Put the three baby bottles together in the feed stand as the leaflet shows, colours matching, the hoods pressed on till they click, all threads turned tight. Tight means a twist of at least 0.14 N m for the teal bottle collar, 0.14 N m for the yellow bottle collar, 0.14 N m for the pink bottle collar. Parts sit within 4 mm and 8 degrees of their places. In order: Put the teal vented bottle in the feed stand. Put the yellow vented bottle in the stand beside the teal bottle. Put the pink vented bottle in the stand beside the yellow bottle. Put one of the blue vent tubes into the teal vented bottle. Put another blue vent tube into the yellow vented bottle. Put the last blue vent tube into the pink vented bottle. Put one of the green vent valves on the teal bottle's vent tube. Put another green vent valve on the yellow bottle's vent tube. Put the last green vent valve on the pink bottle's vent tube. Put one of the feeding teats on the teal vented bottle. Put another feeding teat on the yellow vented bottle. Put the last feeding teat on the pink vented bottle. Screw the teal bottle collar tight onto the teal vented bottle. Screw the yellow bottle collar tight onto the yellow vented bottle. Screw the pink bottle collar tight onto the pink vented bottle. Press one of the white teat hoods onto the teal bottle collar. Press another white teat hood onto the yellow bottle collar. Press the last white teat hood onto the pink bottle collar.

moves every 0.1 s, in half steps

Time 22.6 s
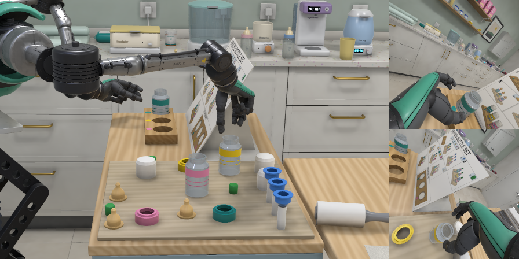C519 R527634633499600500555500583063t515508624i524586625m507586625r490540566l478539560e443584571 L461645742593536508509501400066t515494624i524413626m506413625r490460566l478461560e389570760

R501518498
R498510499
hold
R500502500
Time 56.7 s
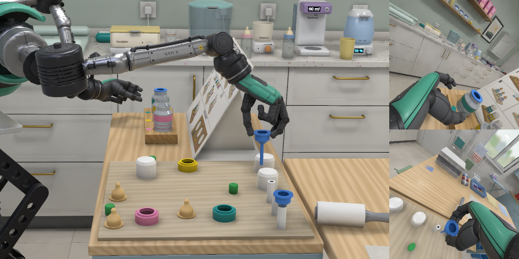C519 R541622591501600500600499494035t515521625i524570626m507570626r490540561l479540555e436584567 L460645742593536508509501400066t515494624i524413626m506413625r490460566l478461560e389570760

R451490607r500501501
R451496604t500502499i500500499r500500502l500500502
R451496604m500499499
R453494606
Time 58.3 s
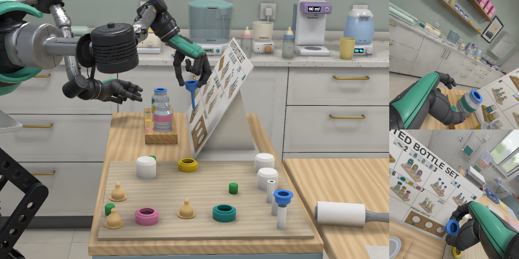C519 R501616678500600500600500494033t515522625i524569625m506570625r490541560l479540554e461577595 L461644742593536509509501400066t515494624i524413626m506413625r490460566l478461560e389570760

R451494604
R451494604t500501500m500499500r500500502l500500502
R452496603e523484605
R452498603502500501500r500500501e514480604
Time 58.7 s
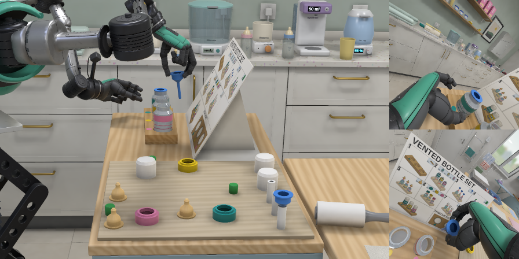C519 R491615699500600500600500494033t515522625i524569625m506570626r490541563l478540557e468574615 L461644742593536509509501400066t515494624i524413626m506413625r490460566l478461560e389570760

R452500603r500500501l501500501
R453512598
R459532586
R474554553
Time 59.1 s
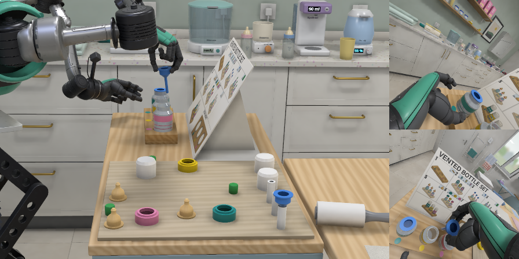C519 R481618720500600500600500494033t515522625i524569625m506570626r490541564l479540558e469574636 L460644742593536509509501400066t515494624i524413626m506413625r490460566l478461560e389570760

R492568519
R500558500r500500501
R501538496e501510498
R499518497
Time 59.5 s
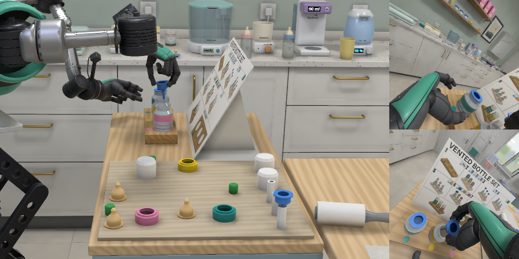C519 R480630722500600500600500494033t515522625i524569625m506570626r490541565l479540558e469578639 L461644742593536508509501400066t515494624i524413626m506413625r490460566l478461560e389570760

R500510500
hold
R500502500
hold
hold
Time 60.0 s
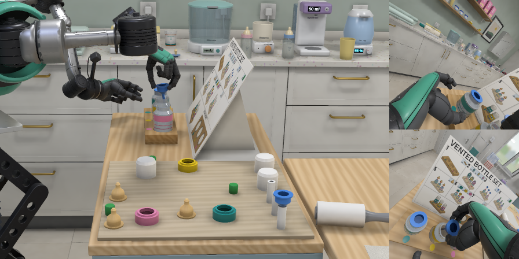C519 R480631722500600500600500494033t515522625i524569625m506570626r490541565l479540558e469579639 L461644742593536508509501400066t515494624i524413626m506413625r490460566l478461560e389570760

hold
R499502502498500511500
R501506503497500519500
R501514503497500515500
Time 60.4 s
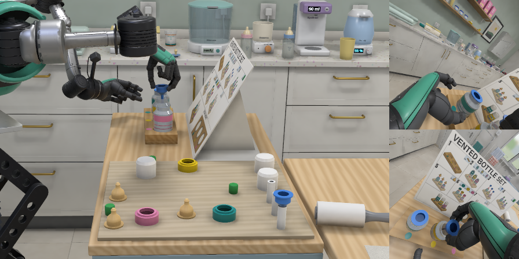C519 R480632722492600499599508494033t515522625i524569625m506570626r490541565l479540558e469579639 L460644742593536509509501400066t515494624i524413626m506413625r490460566l478461560e389570760

R500520500498500506500
R500522500
R500520500
R500516500
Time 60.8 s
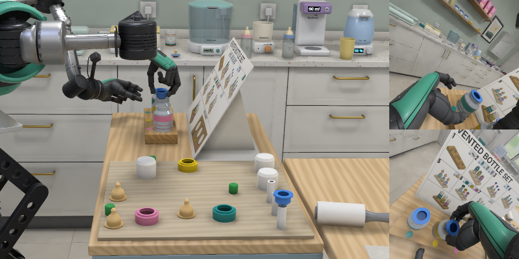C519 R480637722490600498599509494033t515522625i524569625m506570626r490541565l479540558e469581639 L461644742593536508509501400066t515494624i524413626m506413625r490460566l478461560e389570760

R500512500
hold
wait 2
R498502499t500501500
R498504499t501500500m500499500
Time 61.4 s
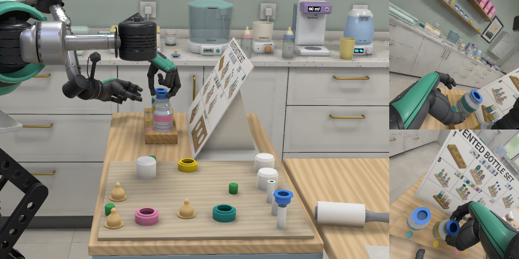C519 R480638722491600498599509494033t515521625i524569625m506570625r490541565l479540558e469582640 L461644742593536508509501400066t515494624i524413626m506413625r490460566l478461560e389570760

Rt500499500i500501500m500501500
R498504499501500503500t500498500i500502500m500502500
R498506499t499498500i500503500m500503500
R500508500t500497500i500504500m500504501
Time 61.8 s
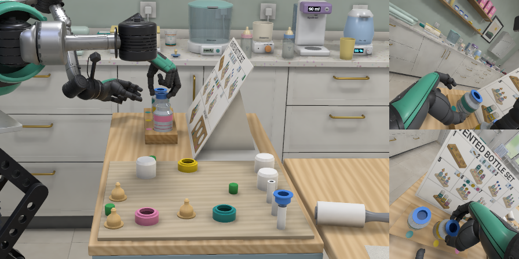C519 R480638722490599499599510494037t515519625i524571625m506570624r490541565l479540558e469582639 L460644742593536508509501400066t515494624i524413626m506413625r490460566l478461560e389570760

R500508500t500493500i500509500m500511501l500500501
R500510500m500514501r500500501
R500512500m500515502
R500514500t500499499m501513502
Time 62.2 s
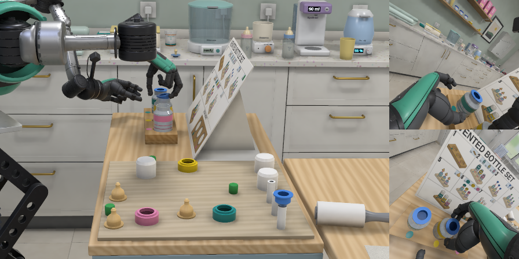C519 R480638723491600499599509493051t515513625i524580625m506577623r490541566l479540559e469582639 L460644742593536509509501400066t515494624i524413626m506413625r490460566l478461560e389570760

R498514499499500502500m501511503
Rm501511504r500499500
hold
Rm501510504
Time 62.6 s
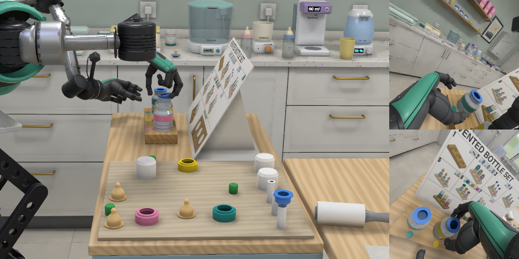C519 R480638722492600499599508493052t515513624i524580625m506580623r490540566l479540559e469582640 L460644742593536509509501400066t515494624i524413626m506413625r490460566l478461560e389570760

R501512498t500497500i500503500m501513503
R502496494t500495500i500505500m501515503
R505478486m500514503
R516468455m499500500e505482450
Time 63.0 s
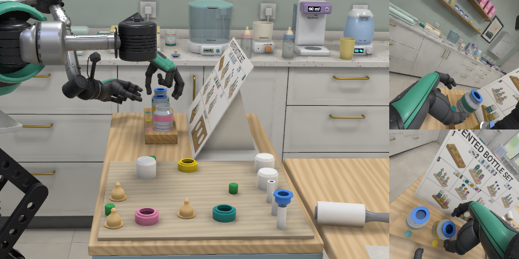C519 R481636721490600498599509493066t515509624i524585625m507595627r490540566l479540559e469582638 L461645742593536508509500400066t515494624i524413626m506413625r490460566l478461560e389570760

R525472420500502500500m499492498e504482418
R529484396501504498500m500491498e500492396
R531490393e493496396
R531498393498504499500m500498500
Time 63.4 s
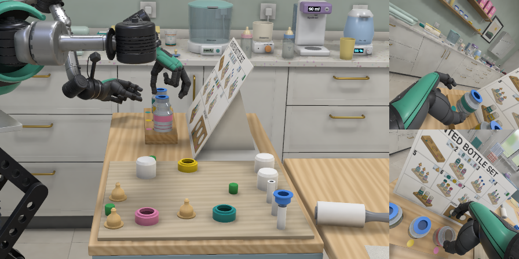C519 R486632702491600500599509492063t515508624i524585625m506586625r490540566l479540559e469579619 L460644742593536508509501400066t515494624i524413626m506413625r490460566l478461560e389570760

R532500396498504499500
R532500396
R533500394499502497500
R534500393499504497500
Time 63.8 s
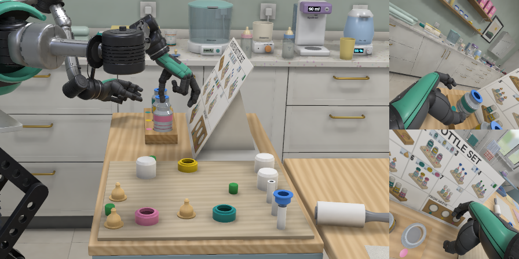C519 R493632681492600499599507490063t515508624i524585625m506586625r490540566l479540559e463581598 L461644742593536508509501400066t515494624i524413626m506413625r490460566l478461560e389570760

R534500393
R535500395498504499500
R536500397498504499500
R538500398499504497500
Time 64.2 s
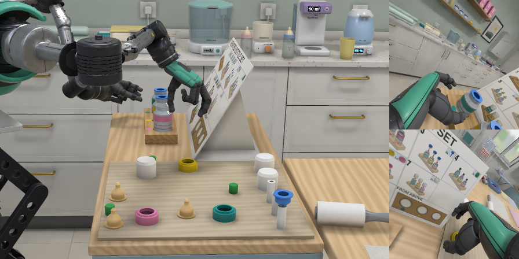C519 R500633659493600499599506487063t515508624i524585625m506586625r490540566l479540559e452582580 L461644742593536508509501400066t515494624i524413626m506413625r490460566l478461560e389570760

R539500396
R541500397499504497500
R543500397
R544502399501504498500e450508464
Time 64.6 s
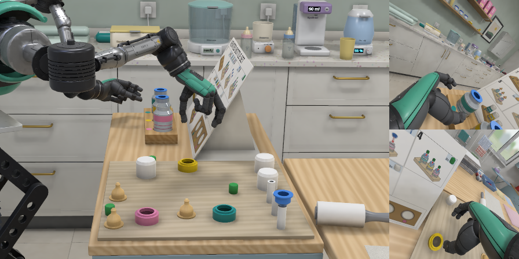C519 R509633637495600500599505485063t515508624i524585625m506586625r490540566l479540559e440583569 L460644742593536508509501400066t515494624i524413626m506413625r490460566l478461560e389570760

R544500399501504498500e457510471
R546500400499504497500e464508475
R550498401e472504481
R550500401499502497500
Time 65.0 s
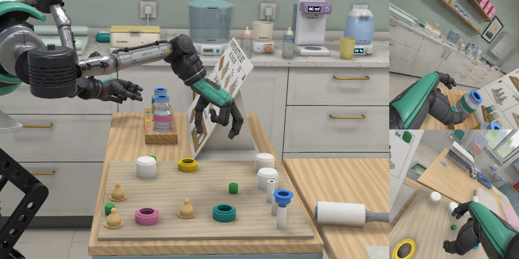C519 R519633616496600500598504483063t515508624i524585625m506586625r490540566l479540559e432584564 L461644742593536509509501400066t515494624i524413626m506413625r490460566l478461560e389569760

R550502401499504497500
R552500402499504497500
R553500403499504497500
R552500402499504497500
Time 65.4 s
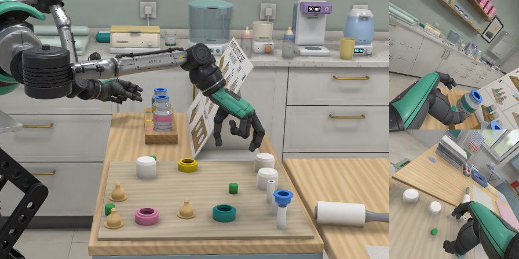C519 R530633596497600500598503481063t515508624i524585625m506586625r490540566l479540559e430584563 L461644742593536508509501400066t515494624i524413626m506413625r490460566l478461560e389570760

R551500404
R551500404499502497500
R552500405501504496500
R553504403
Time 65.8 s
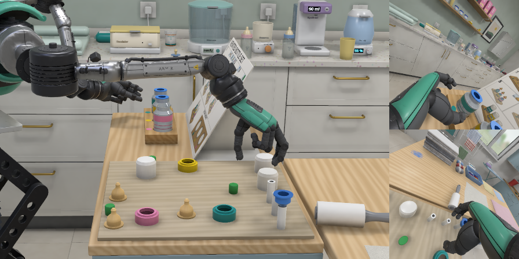C519 R541633575498600501598502479063t515508624i524585625m506586625r490540566l479540559e434584565 L460644742593536508509501400066t515494624i524413626m506413625r490460566l478461560e389570760

R551508407499504497500
R544514421
R533518440498502496500
R521520466
